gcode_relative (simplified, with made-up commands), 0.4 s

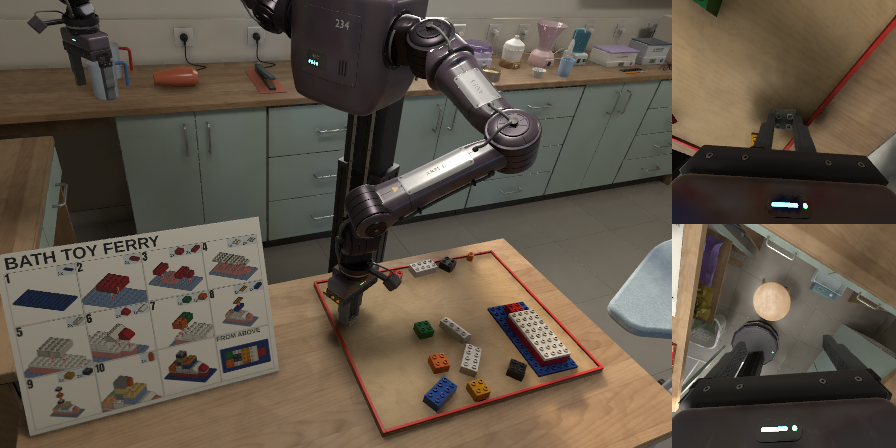R 512 -370 362, 0 0 -100, 0 -100 0, 110. L 413 309 28, 0 0 -100, 100 -8 0, 25. Base. Camera 1053 685 779, -68 -46 -57, -60 79 8

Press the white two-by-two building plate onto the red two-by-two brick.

T2 G91 G1 X-0.7 Y0.8 Z8.9 A0.0 B0.2 C-0.2 S18.8
